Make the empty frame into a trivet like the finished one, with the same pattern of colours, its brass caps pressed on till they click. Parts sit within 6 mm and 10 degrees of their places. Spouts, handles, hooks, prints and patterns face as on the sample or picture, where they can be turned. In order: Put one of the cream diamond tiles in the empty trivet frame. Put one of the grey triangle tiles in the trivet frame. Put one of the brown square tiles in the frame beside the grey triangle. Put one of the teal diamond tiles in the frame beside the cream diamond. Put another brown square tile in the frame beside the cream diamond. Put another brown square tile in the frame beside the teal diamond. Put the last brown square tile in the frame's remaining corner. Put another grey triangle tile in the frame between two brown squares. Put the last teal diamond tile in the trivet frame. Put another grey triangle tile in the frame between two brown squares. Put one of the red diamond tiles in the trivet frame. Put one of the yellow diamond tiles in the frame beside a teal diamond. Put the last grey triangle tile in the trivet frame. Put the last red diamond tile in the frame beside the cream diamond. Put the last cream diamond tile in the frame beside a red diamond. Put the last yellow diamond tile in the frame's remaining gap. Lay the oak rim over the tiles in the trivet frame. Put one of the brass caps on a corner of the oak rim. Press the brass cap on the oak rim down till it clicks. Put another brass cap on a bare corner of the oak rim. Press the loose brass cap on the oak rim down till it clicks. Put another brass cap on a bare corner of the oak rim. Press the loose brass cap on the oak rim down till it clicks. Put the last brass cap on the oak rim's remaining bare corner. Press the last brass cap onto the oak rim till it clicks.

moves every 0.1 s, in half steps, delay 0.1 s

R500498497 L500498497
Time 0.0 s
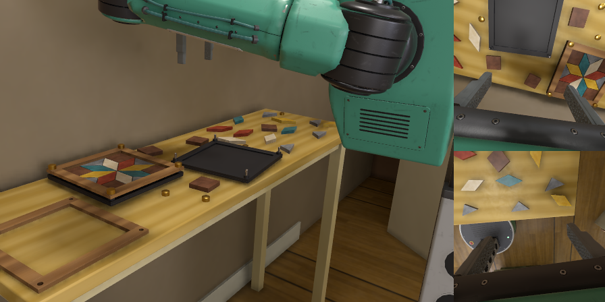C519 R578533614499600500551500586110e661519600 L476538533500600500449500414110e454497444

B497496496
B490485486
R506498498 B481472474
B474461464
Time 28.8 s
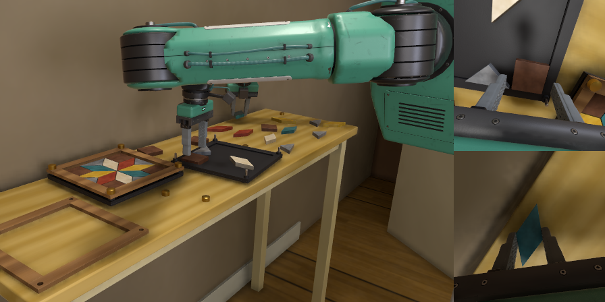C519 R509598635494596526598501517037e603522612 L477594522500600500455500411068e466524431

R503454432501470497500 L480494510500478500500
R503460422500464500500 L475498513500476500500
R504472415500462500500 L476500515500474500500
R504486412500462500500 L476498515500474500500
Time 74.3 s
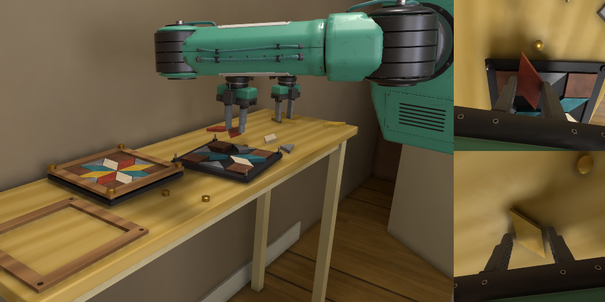C519 R551604641499600499575501566052e639518622 L504590551500600500582500442037e474525465

L490528450500484500500
L494524468500490500500
hold
L500500496
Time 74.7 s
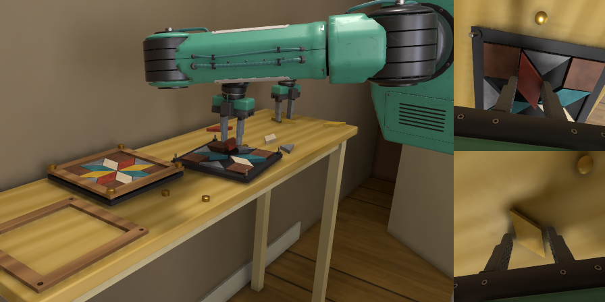C519 R551604641499600499575501566052e639519622 L502596541500600500588500452037e471528455

hold
L501498497
L501502497
L501510497498500501500
L501516497
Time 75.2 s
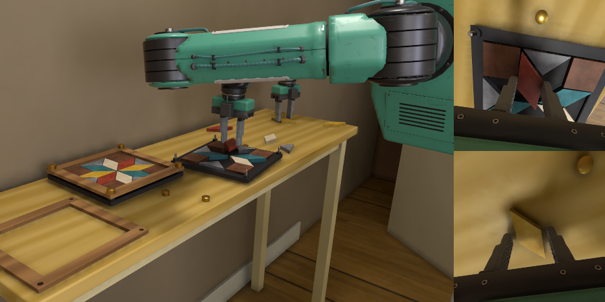C519 R551604641499600499575501566052e639519622 L502596541500600500588500452037e471528455

L501514497
L501510497
L501506497
L501504497
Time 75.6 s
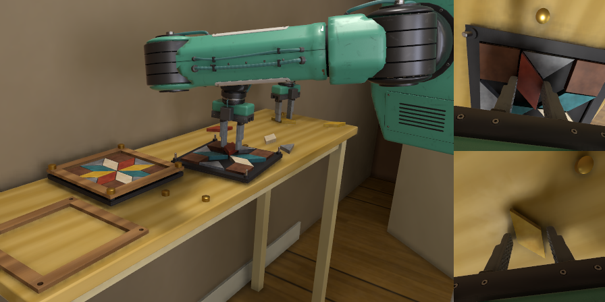C519 R551604641499600499575501566052e639519622 L502599541499600499588500452037e471530455

hold
hold
hold
R501498497500500500460 L501498497500500500515
R501498497500500500460
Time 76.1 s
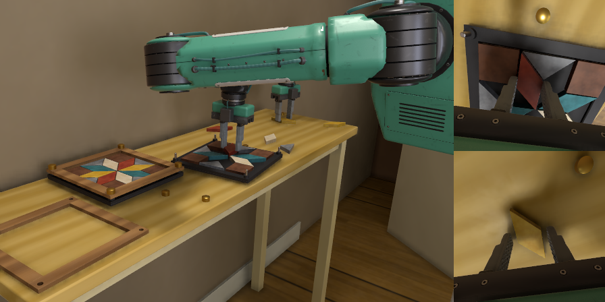C519 R551604641499600499575501566052e639519622 L502600541499600499588500452037e471530455

R501498497500500500460
R501496497500500500490
R501488497500500500490 L501490497
R501472497500500500490 L501474497
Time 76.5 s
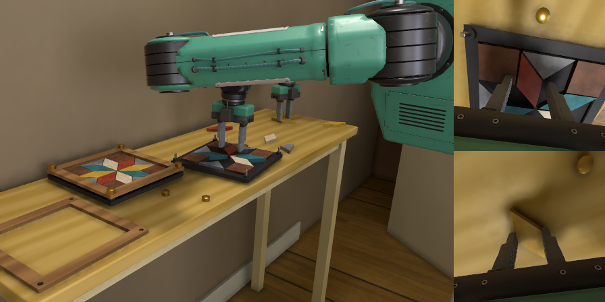C519 R551604641499600499575501566037e639519622 L502600541499600499588500452052e471530455

R495458489500498500500e496478500 L508462495
R487450472500494500500 L520462487500498500500
R476448451500488500500 L539472480502496499500
R466452431500482500500 L556486472502492499500
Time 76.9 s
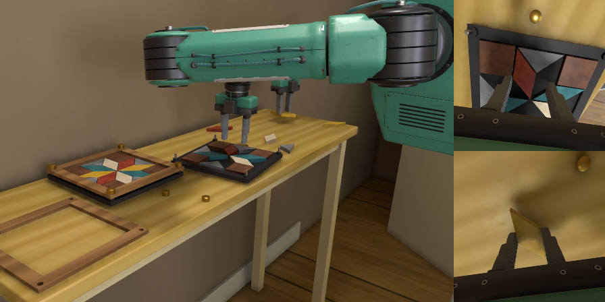C519 R549596638499600499573501568037e639515622 L505593540499600499588500452052e471527455

R459464415500478500500 L570496465500492500500
R453480402500474500500e452492495 L583500462500490500500
R450494397500474500500e441496492 L589498461500490500500
R449500395500472500500e434498489 L591498460500490500500
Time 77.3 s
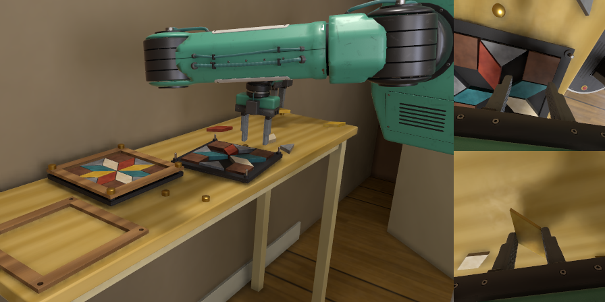C519 R541590620499600499560501580037e634512621 L520592533499600500591501458052e471528455

R449500395500472500500e435498486 L591500457499490498500
R449498395500472500500 L591498457499490498500
R449498395500472500500 L584494461500492500500
R449496395500472500500 L576492467502492499500
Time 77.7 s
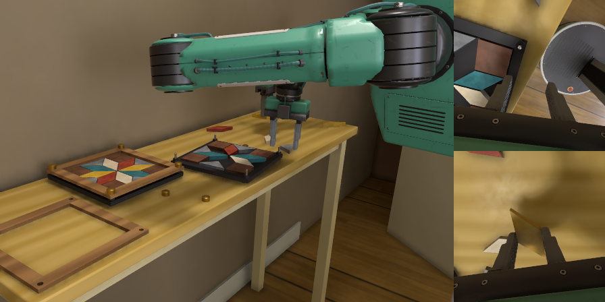C519 R530590598499600499543501590037e621511619 L539592525500600500594500465052e473531460

R449498395500474500500e421502472 L560494472500494500500
R449498395500474500500e418500467 L544494480500496500500
R449498395498472501500e424502465 L528496487
R450500394498472501500e420508458 L512500493499498498500
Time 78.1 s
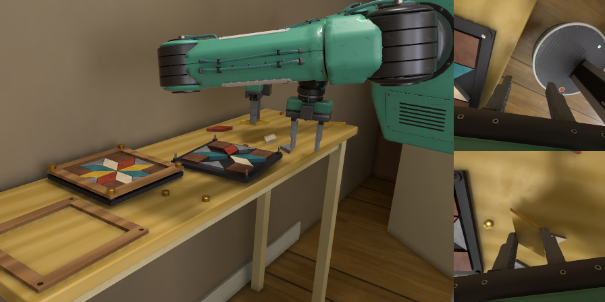C519 R519590576500600499524501597037e605511613 L551591520499600500595501469052e476532466

R449498395500472500500e418508452
R449498395501472502500e420508448
R449498395501472502500e422506443
R450498397500474500500e424512439
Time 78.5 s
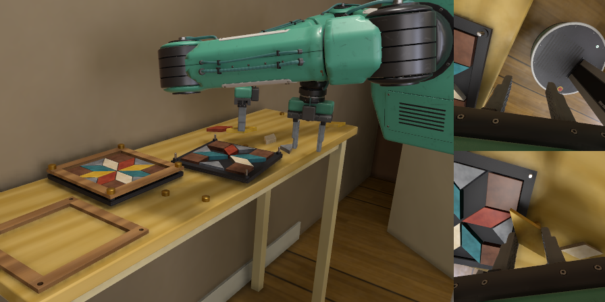C519 R508590553500600499503501600037e588512603 L551591520500600500595500469052e476533467

R450496397500474500500e425514433
R451498396498472501500e430512430
R453504402498474501500e437512429
R459512415501476502500e447516434
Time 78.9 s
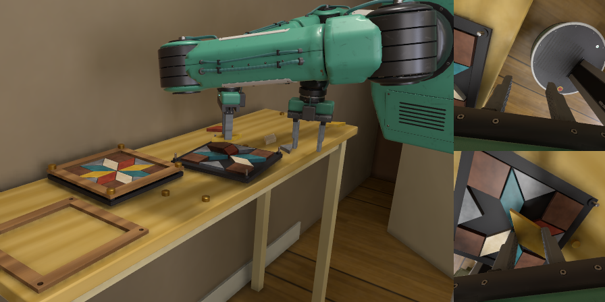C519 R497590529500600498481502598037e569514586 L551591520500600500595500469052e476533467

R469520432501482502500e457520442
R478526450500486500500
R486522471498492501500
R497512488
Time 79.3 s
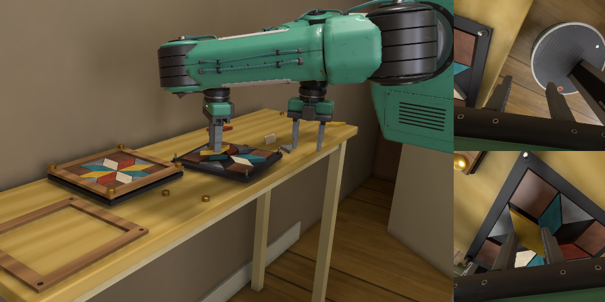C519 R491595518500600498471502596037e563517577 L551591519500600500595500469052e476532467

hold
hold
hold
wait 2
R504498502 L504498502
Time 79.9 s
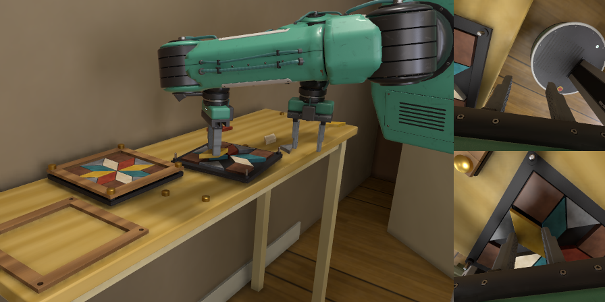C519 R491596517500600498471502596037e562519576 L551591520500600500595500469052e476532467

hold
R504498502
hold
hold
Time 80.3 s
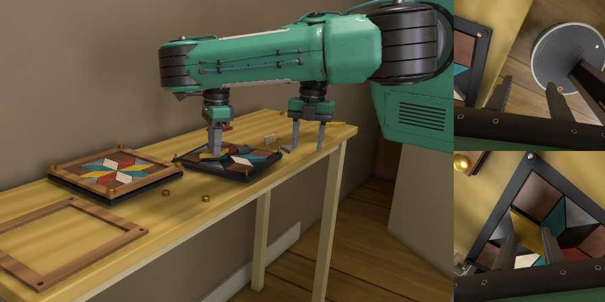C519 R491596518500600498471502596037e562519576 L552591520500600500595500469052e477532467

R503504501
R503512501503500501500
R503514501
R502510499
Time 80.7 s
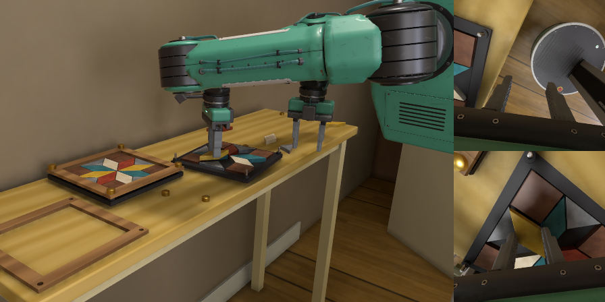C519 R491598518500600499471501596037e562519576 L552591520500600500595500469052e476532467

R502508499
R503508501
hold
hold
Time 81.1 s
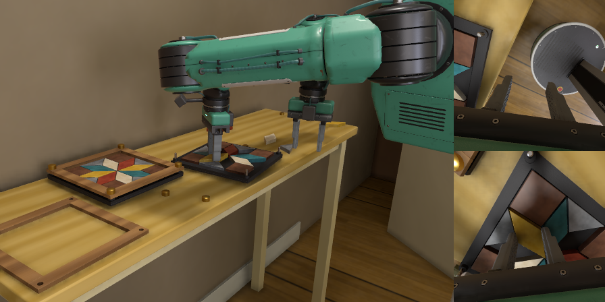C519 R491600518500600499471501596037e562521575 L551591520500600500595500469052e477532467

R503498498
hold
hold
hold
R503498501500500500515
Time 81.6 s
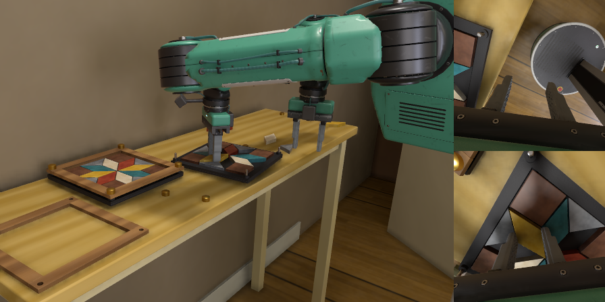C519 R491600518500600499471501596037e562521575 L551591520500600500595500469052e476532467

hold
hold
hold
R502488499 L502500503
R502474499 L502500511
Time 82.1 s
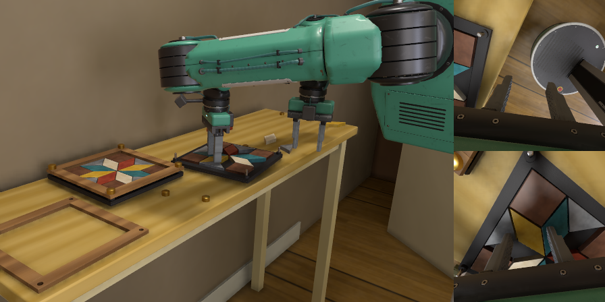C519 R491600518500600499471501596052e562521575 L551591520500600500595500469052e476532467

R503464508498502501500 L499502522
R503466527498504501500 L497502530
R503476550500506500500e520484528 L496502538
R506488570500506500500e524492535 L494502544
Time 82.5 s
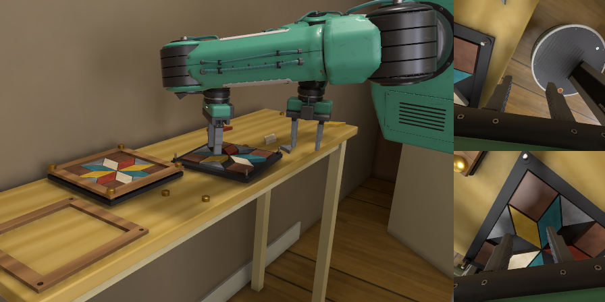C519 R491594520499600498472501596052e564518578 L551591524500600500595500469052e477533469

R506496588500508500500e531498542 L494504546
R505498603500510500500e535502544 L494502546
R505494610500510500500e536496543 L494498546
R506498612500510500500 L495498545
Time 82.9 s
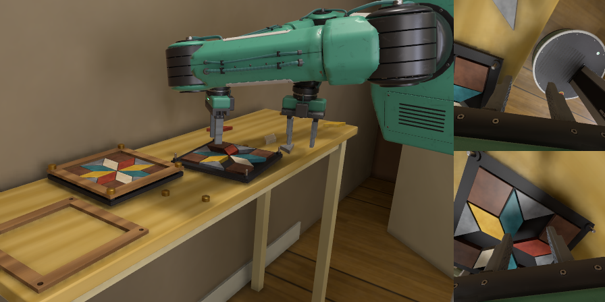C519 R491593538499600499478501597052e570516586 L549592534500600499595500469052e480533474

R506498612500510500500 L494500546
R505498610500510500500 L494498546
R505496610502512499500 L492498547
R505498610502512499500e522500520 L494498546
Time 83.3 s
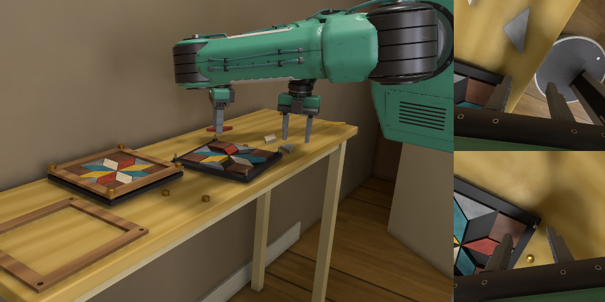C519 R492593562499600498485502599052e578517595 L547592544500600499595500469052e483532479

R505496610500510500500 L493498545
R505496610501510502500 L494498544
R504496604501510502500 L493498542
R503498592500510500500 L494498536
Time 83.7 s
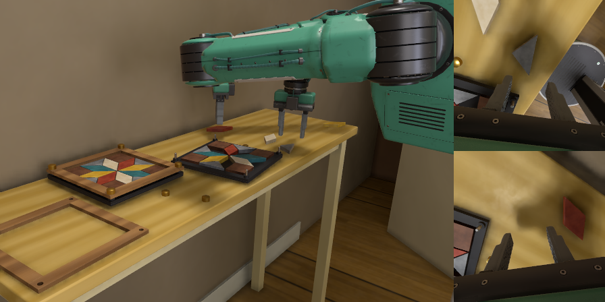C519 R492593586500600498493502600052e584517600 L546592554500600499595500469052e486532484

R504504571500508500500 L495504529
R503514550 L497516521
R502516529503502501500 L497518511
R502508511 L499510503
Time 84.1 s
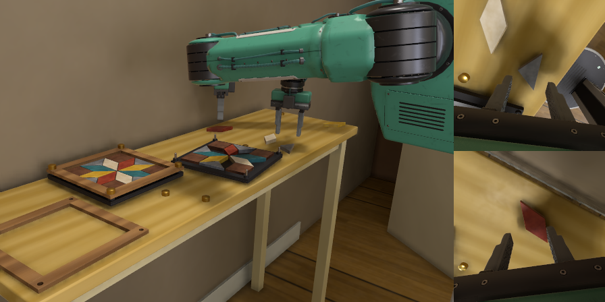C519 R493595602499600498498502600052e585520601 L545594561500600499595500469052e489532488

hold
hold
hold
hold
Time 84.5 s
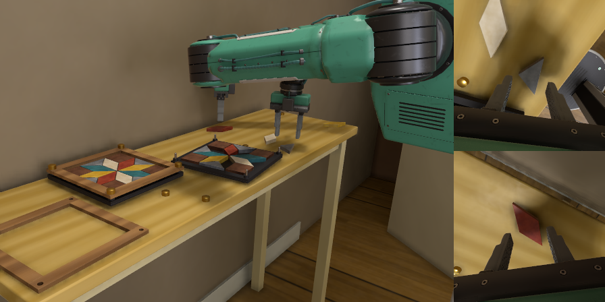C519 R493596604499600499499501600052e585521601 L544595561500600500595500469052e489533488

hold
R500498496 L500498496
hold
R500498496
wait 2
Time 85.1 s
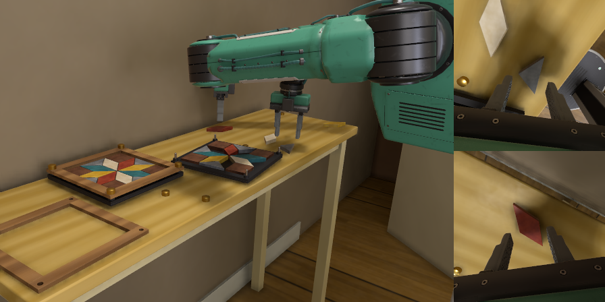C519 R492596604499600499499501600052e585521600 L544595561500600500595500469052e489533488

R502514499 L499514498
R503530498499500498500e485518488 L499530498501502502500
R502534496e484518486 L499534498
R501526497 L500526500
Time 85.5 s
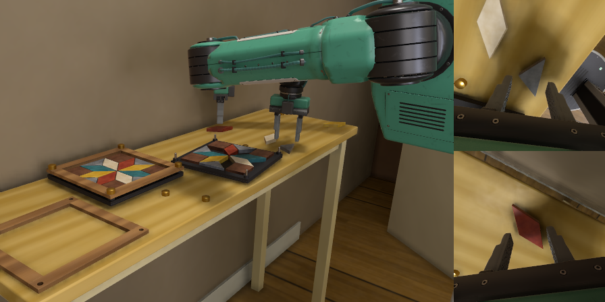C519 R492600604500600498499502600052e584523599 L544600561499600500595501469052e490536487

R502518499 L502518499
R502512499 L503514498
R501504497 L501506497
hold
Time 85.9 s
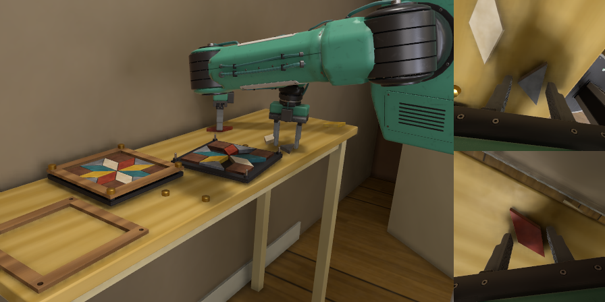C519 R492604604500600498499502600052e583525599 L544603561499600500595501469052e490537488

hold
hold
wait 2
R503496498
hold
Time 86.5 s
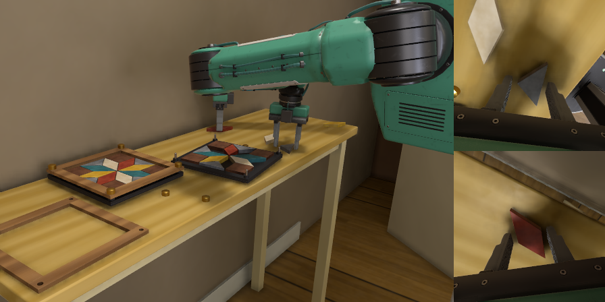C519 R492604604500600498499502600052e583525599 L544604561499600500595501468052e490537487

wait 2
L502498499502500499460
L502498499502500499460
L501498497500500500460
L501498497500500500463
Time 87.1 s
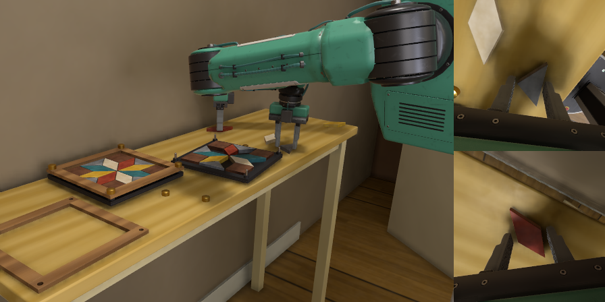C519 R492604604500600498499502600052e583525599 L544604561500600501595500468037e490537487

hold
hold
L501490497
L501474497
L495460492500502500500
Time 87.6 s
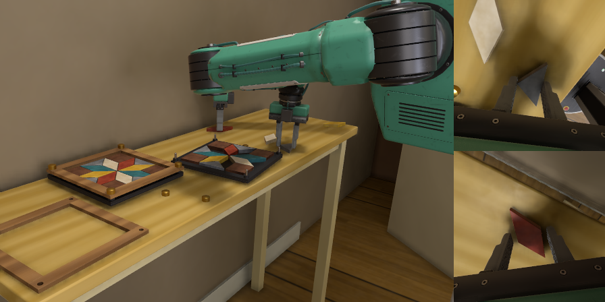C519 R492604604500600498499502600052e583525599 L544602561500600501595500468036e490537487

L487452475
L475452457500504500500
L463454441500508500500
L452466424498510501500
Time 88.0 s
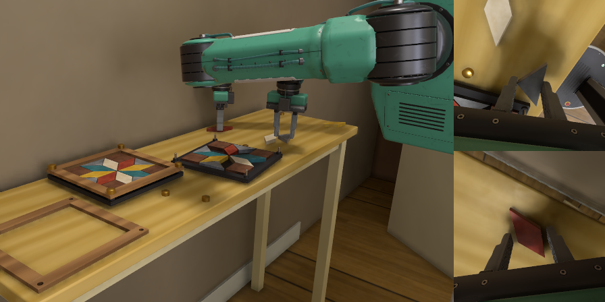C519 R493604604500600498499502600052e583525599 L540593555500600501594501466036e485532483

L445482412497510499500
L443496406499510498500
L441500405500510500500
L444504410498510501500
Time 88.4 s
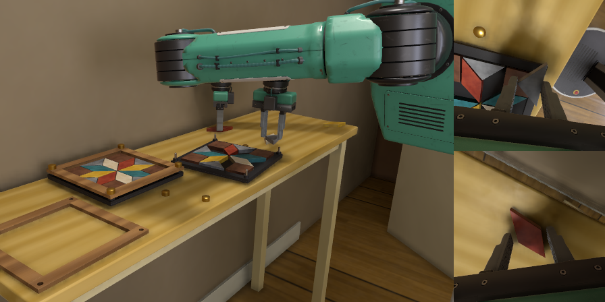C519 R492604604500600498499502600052e583525599 L528590537500600501591500459036e475529465

L452512419498508501500
L462522436497506499500
L474528455500506500500
L486524474500504500500
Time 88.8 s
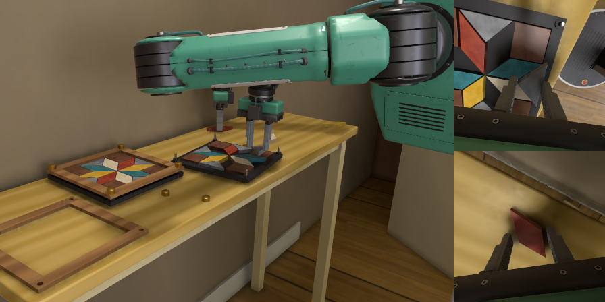C519 R492604604500600498499502600052e583525599 L519593522500600500589500454036e469529446

L495512489
hold
hold
L502498499
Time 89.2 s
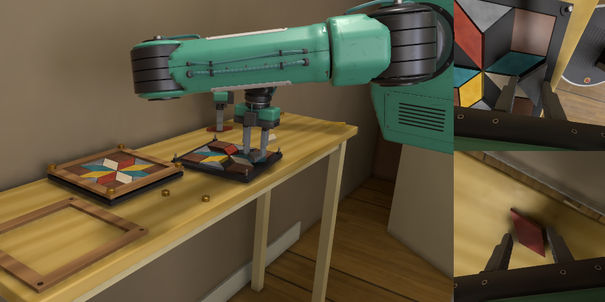C519 R492604604500600498499502600052e583525599 L517596519500600500588500453036e468530442

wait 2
L502506499e500496504
L503512501e501500506
L501512502
L503510501
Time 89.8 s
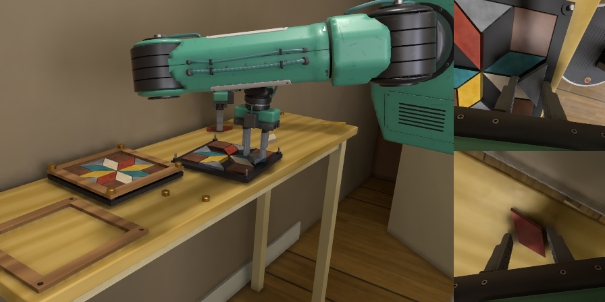C519 R492604604500600498499502600052e583525599 L517597519500600500588500453036e468530442

L502508499
L502508499
hold
hold
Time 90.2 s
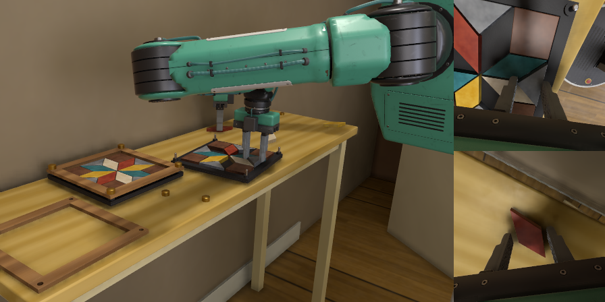C519 R492604604500600498499502600052e583525599 L517600520500600500588500453036e469532442

hold
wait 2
L504498500
hold
hold
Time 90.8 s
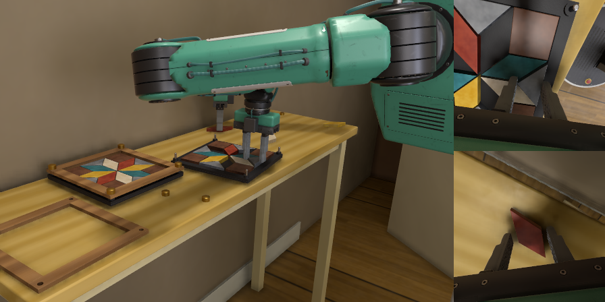C519 R492604604500600498499502600052e583525599 L517600520500600500588500453036e469532442

hold
R502498499500500500460 L502498499500500500516
R502498499500500500460
R503498498500500500460
R503498498500500500490
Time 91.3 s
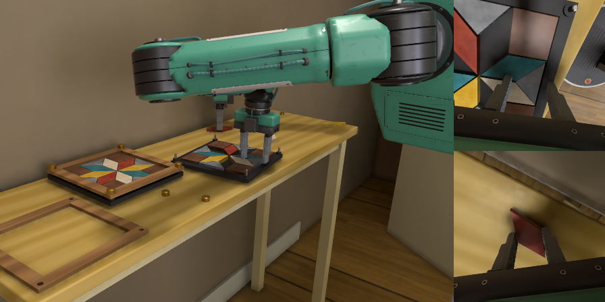C519 R492604604500600498499502600037e583525599 L517600520500600500588500453052e469532442

R503490501501500502490 L502490499
R502474499501500502490 L502474499
R504458491500498500500 L507462496500502500500
R505450473500492500500 L515462493500504500500
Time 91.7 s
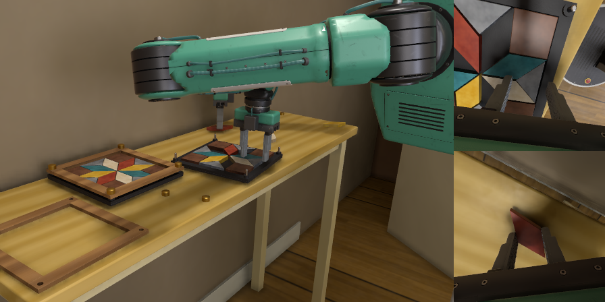C519 R492602604500600499499501600037e584524600 L517598520500600500588500453052e468530442

R506448454500486500500 L525472487500506500500
R507450432500478500500e498468501 L535486480500508500500
R506460416500472500500 L545496477500510500500
R508480403499468498500 L553498472500510500500
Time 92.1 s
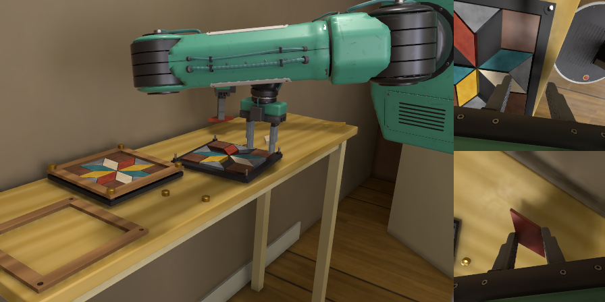C519 R493592595500600499489501599037e586517601 L522592517500600500586500449052e468528443

R509496398499466498500 L556500469500512500500
R510500395500464500500 L555498471500512500500
R510500395500464500500e478496483 L556498469500514500500
R510498395500464500500e472494478 L556496469500514500500
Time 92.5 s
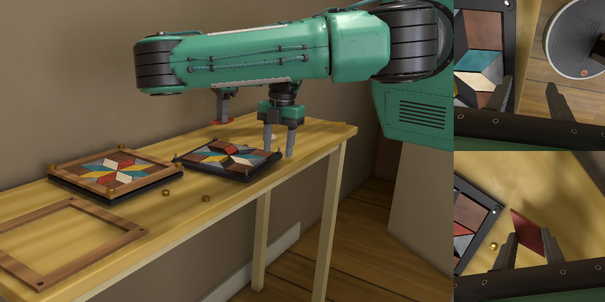C519 R495590574500600499465501594037e584515600 L533592511500600500581500442052e469529445

R508498396500464500500e470498474 L553494472500512500500
R507498394498466501500e468502471 L546492476500510500500
R510500395497466499500e466504469 L539496480500508500500
R508500396499464498500 L528496485500506500500
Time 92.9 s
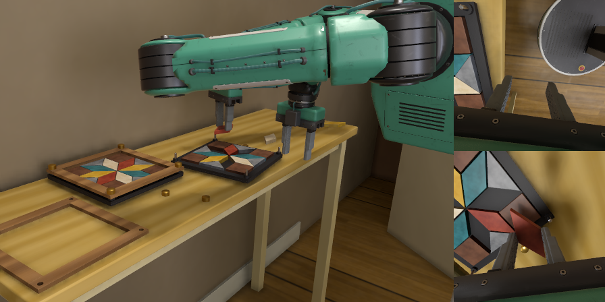C519 R497590552500600499442501581037e578514595 L544591505500600500576500435052e470531450

R508500396500464500500 L518496491
R510498395500466500500
R510502402498468501500
R507512413498470501500e467508459 L502500499
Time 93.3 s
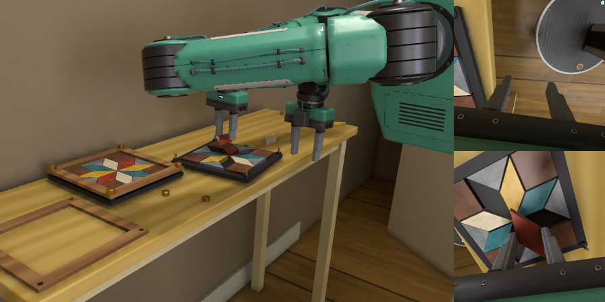C519 R499590530500600499423501564037e570515587 L547591503500600501574500433052e471531453

R506522430500476500500
R507528451500484500500
R505524471500490500500
R504510488
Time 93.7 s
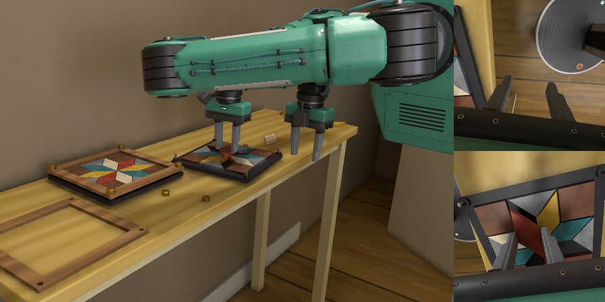C519 R500595513500600499412501548037e564518578 L547591503500600501574500433052e471532452

hold
hold
hold
R503498501
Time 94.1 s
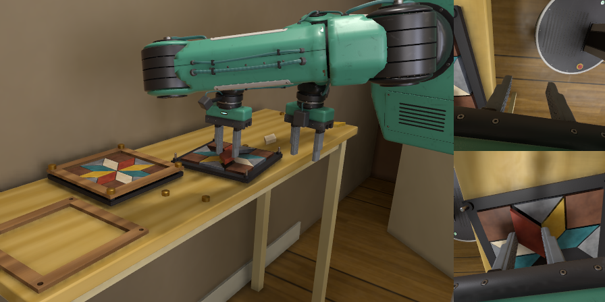C519 R500595513500600499412501547037e564518578 L547591503500600500574500433052e471532452

R504498502
hold
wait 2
R503504501
R503512501499498503500
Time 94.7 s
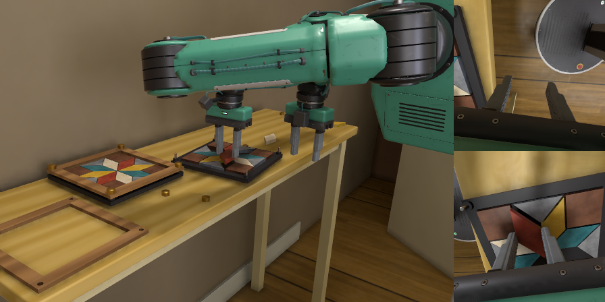C519 R500596513500600499412501547037e564518578 L547591503500600500574500433052e471532452

R503514501
R501510502
R501508502
R503508501
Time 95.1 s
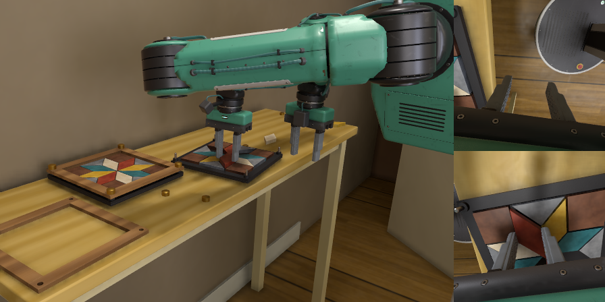C519 R500598513499600498411500546037e564520579 L547591503500600500574500433052e471532452

R504506500
hold
hold
hold
R502498499500500500515
